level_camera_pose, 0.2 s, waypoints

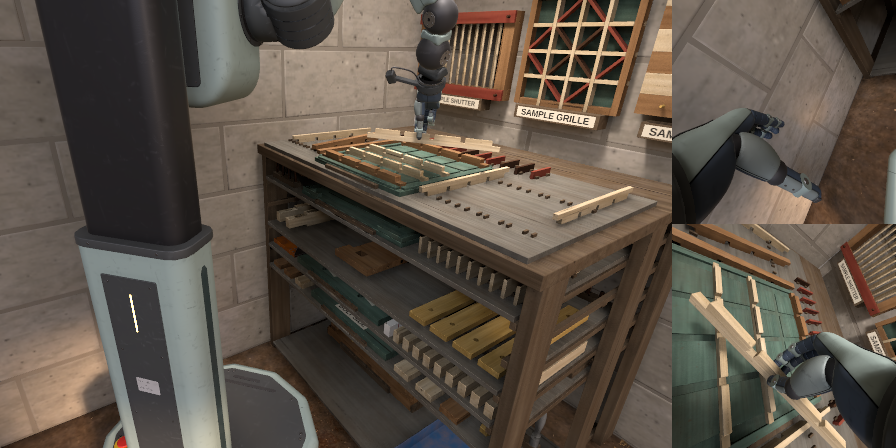R 207 202 1018, -5 99 -11, 26 12 96, 5, tips 12 31 104, 20 49 105, 5 49 105, -8 36 47. L -496 660 960, -2 100 7, 18 8 -98, 81, tips 13 10 103, 18 -89 104, 3 -89 105, -11 -90 102. Base. Camera 1150, 1 40 92, 100 -3 0
R552551505495599489526512596005t500500500i500500500m500500500r500500500 L376665490498600507518508402081t500500500i500500500m500500500r500500500 B500500500

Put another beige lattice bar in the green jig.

R553551513493599488541514590000t501512496i499493498m500494497
